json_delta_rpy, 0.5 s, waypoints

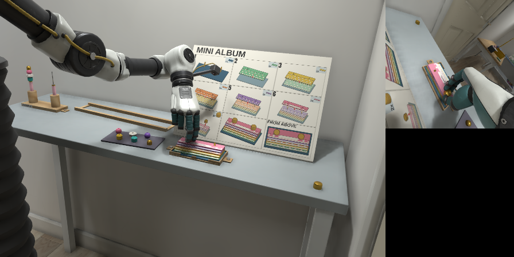R 513 -323 43, 0 -1 -100, -67 -74 1, 11, tips 16 32 124, 24 56 125, 6 60 125, -10 43 56, -22 42 51. Base. Camera -158 -829 390, 75 56 -36, 61 -79 4

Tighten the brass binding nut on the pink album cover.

{"arm": {"position": {"x": -1.9, "y": 2.0, "z": 0.3}, "rotation": {"roll": 0.8, "pitch": 0.2, "yaw": 2.0}, "grip": 0.15, "thumb": {"thumb_x": 0.1, "thumb_y": -2.4, "thumb_z": 0.1}, "index": {"index_x": -0.4, "index_y": 3.3, "index_z": 0.2}, "middle": {"middle_x": 0.0, "middle_y": 3.0, "middle_z": 0.0}, "ring": {"ring_x": -0.1, "ring_y": 0.3, "ring_z": -0.2}, "little": {"little_x": 0.4, "little_y": 0.0, "little_z": 0.0}}, "base": {"forward": -0.1, "left": 0.2, "turn_left": 0.0}}
